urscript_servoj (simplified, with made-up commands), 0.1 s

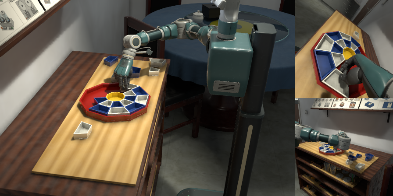R joints 70 60 -77 106 97 -60 -35, 489 -145 60, -1 -6 -100, 26 96 -6, 4, tips 15 38 125, 23 57 126, 6 57 126, -11 43 56, -22 41 51. Torso joints 655. Base. Camera 168 1489 944, 11 -86 -49, -99 -15 3
servoj([1.2190, 1.0427, -1.3432, 1.8566, 1.6926, -1.0440, -0.6050])
rq_move(245)
set_thumb([0.015, 0.038, 0.125])
set_index([0.023, 0.057, 0.126])
set_middle([0.006, 0.057, 0.126])
set_ring([-0.011, 0.043, 0.056])
set_little([-0.022, 0.041, 0.051])
set_torso([0.655])
set_base([0.000, 0.000, 0.0000])

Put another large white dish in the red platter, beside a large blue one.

servoj([1.2472, 1.0541, -1.3141, 1.8384, 1.7458, -1.1008, -0.6499])
rq_move(215)
set_thumb([0.015, 0.032, 0.125])
set_index([0.023, 0.063, 0.126])
set_middle([0.006, 0.062, 0.125])
set_ring([-0.011, 0.042, 0.059])
set_little([-0.022, 0.040, 0.054])
set_base([0.000, 0.000, -0.0001])
